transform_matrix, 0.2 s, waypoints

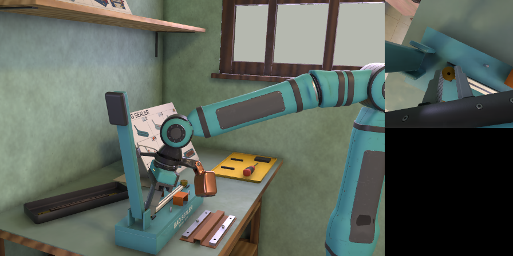R 461 361 887, 19 25 -95, 82 -57 1, 22. Camera -184 1004 1305, 61 -77 -21, -78 -63 3
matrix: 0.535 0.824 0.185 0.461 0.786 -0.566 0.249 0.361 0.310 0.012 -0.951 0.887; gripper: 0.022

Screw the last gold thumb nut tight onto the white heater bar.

matrix: 0.579 0.791 0.196 0.460 0.753 -0.611 0.244 0.361 0.313 0.006 -0.950 0.888; gripper: 0.000
